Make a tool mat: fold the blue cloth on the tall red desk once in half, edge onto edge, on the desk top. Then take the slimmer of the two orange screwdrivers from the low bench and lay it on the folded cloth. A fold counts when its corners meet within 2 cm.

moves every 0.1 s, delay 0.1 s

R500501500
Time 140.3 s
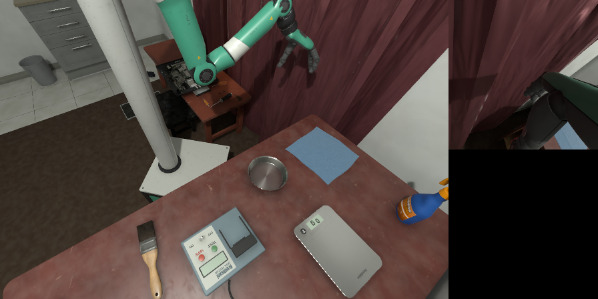C554 R585625463500600500598500479119t521486652i530630654m506630655

R500502496500501500500t500506501i500494501m500494500
R499503490500502500500t500511501i500489501m500488500
R498505479500504500500t500511501i500488500m500488500
R497508467500507500500t500512500i500489500m500488500
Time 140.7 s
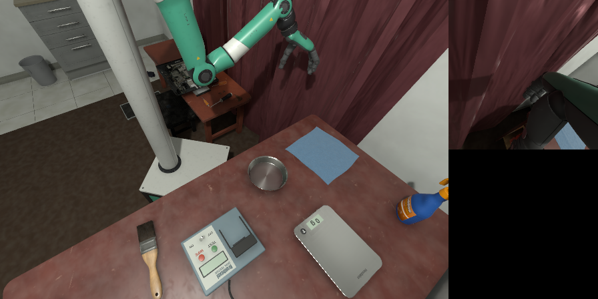C554 R585626460500600500597500476105t522495653i530620655m506621655

R496510457500509500500t500512500i500489500m500488500
R495511451500510500500t500512500i500488500m500488500
R495511449500511500500t500512500i500489500m500488500
R496512448499511500500t500511500i500488500m500488500
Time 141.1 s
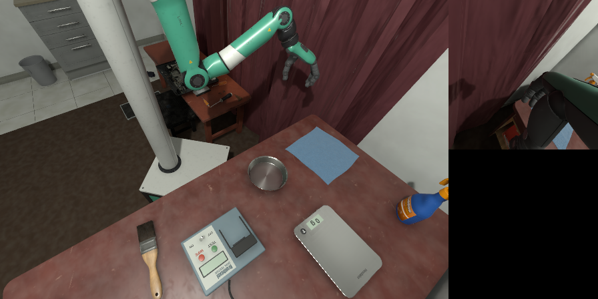C554 R583630440500600501593501463076t522509653i530605655m506606655

R496512448499511500500t500510500i500488500m500488500
R495512449499511500500t500509500i500488500m500488500
R495512449499511500500t500509500i500495500m500489500
R496513448499511500500t500509500i500495500m500495500
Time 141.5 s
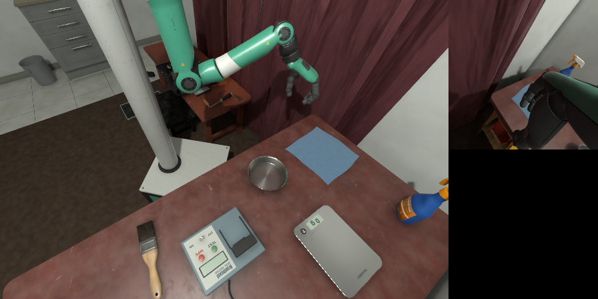C554 R581635418500600501585501448049t521522653i530591655m506591655

R496515449499511500500t500500499
R495517450498511500500t501508499i500490499m500496499
R496519450498512499500t500503500i500498500m500499500
R496520451499512500500t500506499i500497499m500498499
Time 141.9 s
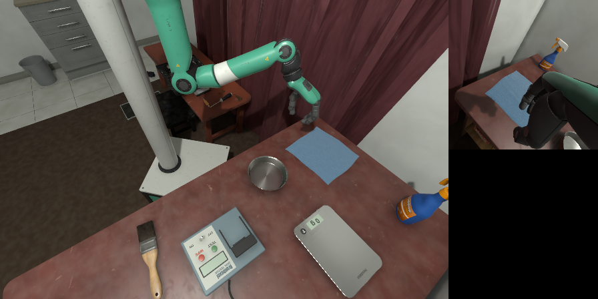C554 R578641395500600501575501434035t522529653i530584654m506586654

R496521454499510500500t500511498i500494498m500496499
R497522459499509500500t499499500i500502500m500501500
R497519469499508500500m500502501
R499513480498505500500
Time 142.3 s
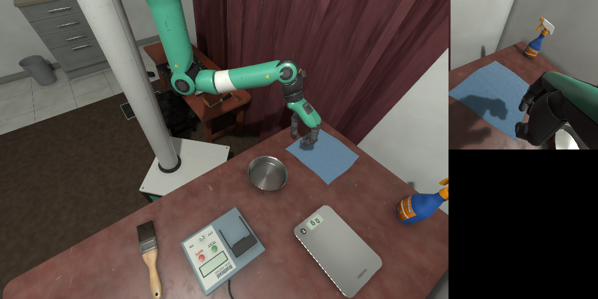C554 R577650376499600501564501423029t521534652i530583654m506585654

R500508490498502499500t500497501
R500503496499501499500
hold
hold
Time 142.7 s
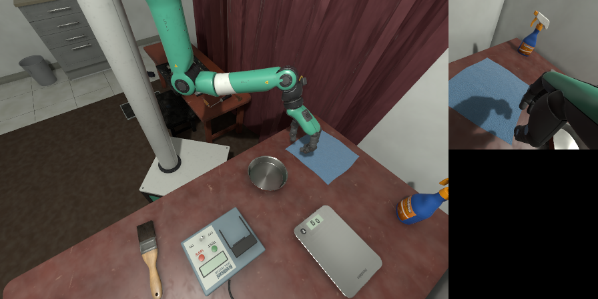C554 R576652371500600500562500421036t521530653i530586654m506586655

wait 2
R500502501
hold
R500502500
hold
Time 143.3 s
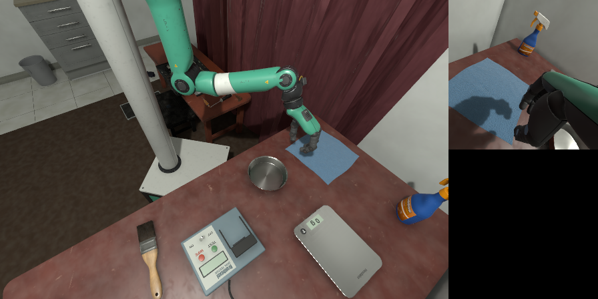C554 R576653372500600500562500421036t521530653i530586654m506586655

hold
R501502501
R501505502
R501509504
R501515508500501500500
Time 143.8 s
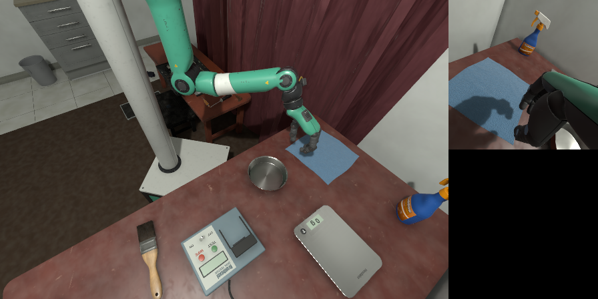C554 R577654372500600500562500421036t521530653i530586654m506586655

R502518510
R502516509500501500500
R501511506
R500506503
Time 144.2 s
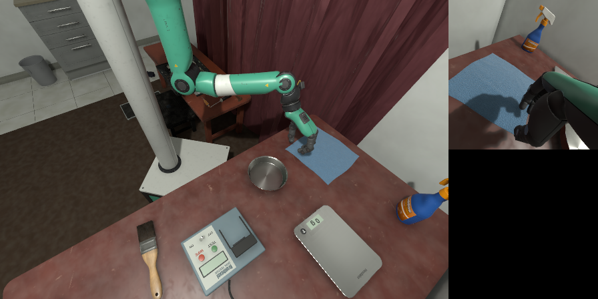C554 R577660376500600500560500420036t521530653i530586654m506586655

hold
hold
R501502499
R501504498
R500505497
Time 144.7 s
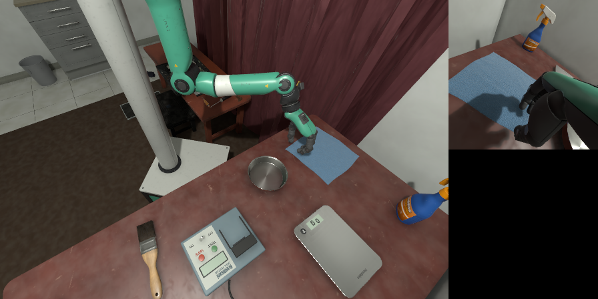C554 R577661376500600500560500420036t521530653i530586654m506586655

R500505497
R500505497
R500505497
R500505497
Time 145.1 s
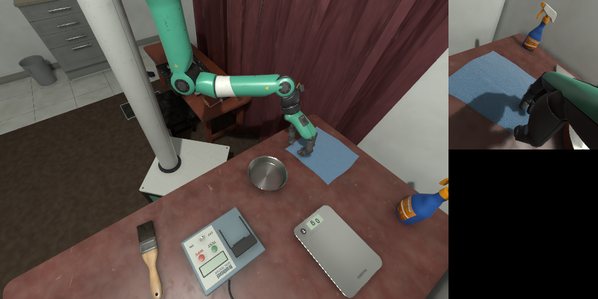C554 R578663375500600500561500420036t521530653i530586654m506586655

R501505497
R501505497
R500505497
R500505497
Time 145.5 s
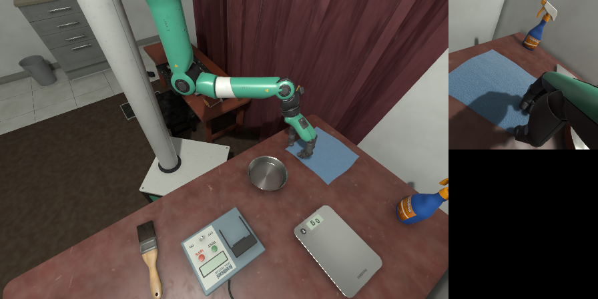C554 R578665374500600500561500420036t521530653i530586654m506586655

R500504498
R500504498
R500506497
R500501501
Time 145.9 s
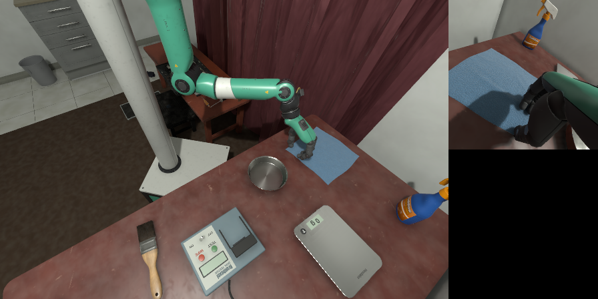C554 R578666373500600500561500420037t521529653i530586654m506586654

Rt500502500
hold
hold
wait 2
R500503500
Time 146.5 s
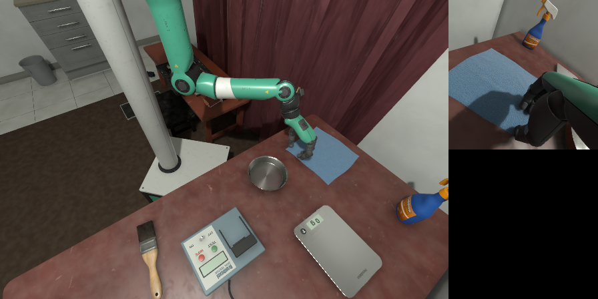C554 R578666373500600500560500420036t521529653i530586654m506586655

R500505500
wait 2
Rt501504500i500498500m500497500
Rt500506500i500496500m500495500
Rm500495500
Rt500506500i500496500m500495500
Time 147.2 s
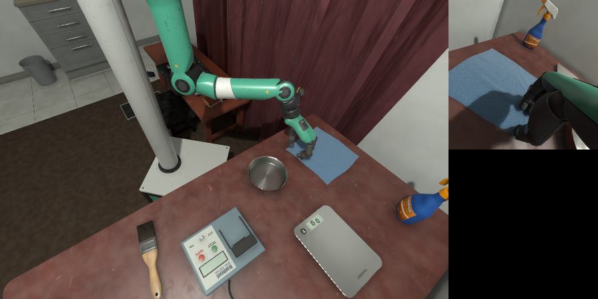C554 R578666373500600500561500420031t521531654i530583654m506583654

Rt501506499i500496500m500495500
Rt501506499i500496500m500495500
Rt501506500i500496500m500495500
Ri500496500m500495500
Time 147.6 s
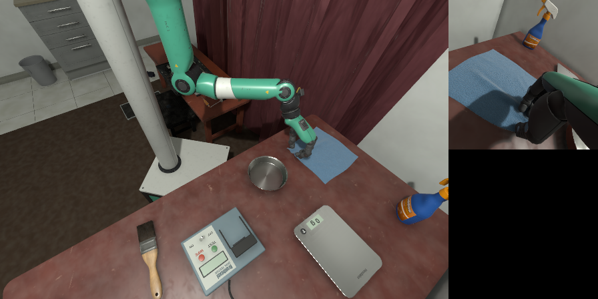C554 R578666373500600500561500420021t521536653i530578654m506577654

Rt500504500i500496500m500495500
Rt500506499i500496500m500495500
Rt500507499i500496500m500495500
Rt500506500i500496500m500495500
